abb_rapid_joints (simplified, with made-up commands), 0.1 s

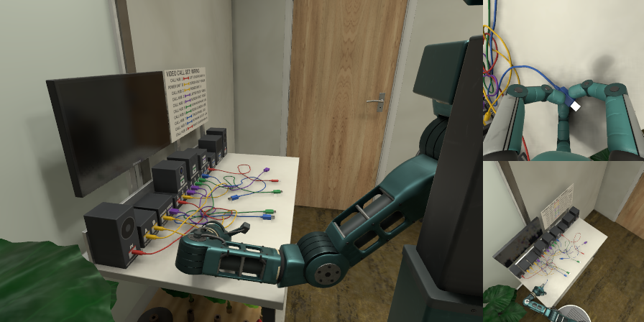R joints -107 40 65 -74 -107 -99, 113 495 8, 51 3 -86, -86 -5 -52, 11, tips 0 -6 130, 15 9 136, -15 9 137. Torso joints 547. Base. Camera -477 283 535, 91 22 -35, 23 -97 -1
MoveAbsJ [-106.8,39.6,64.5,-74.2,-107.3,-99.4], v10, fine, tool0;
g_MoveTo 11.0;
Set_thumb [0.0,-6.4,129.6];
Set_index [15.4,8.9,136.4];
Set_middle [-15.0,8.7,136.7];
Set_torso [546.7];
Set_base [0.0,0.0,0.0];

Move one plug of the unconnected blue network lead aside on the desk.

MoveAbsJ [-106.8,39.5,64.6,-74.1,-107.3,-99.4], v10, fine, tool0;
g_MoveTo 15.0;
Set_thumb [0.0,-19.4,135.6];
Set_index [16.4,8.9,134.4];
Set_middle [-16.0,9.7,134.7];
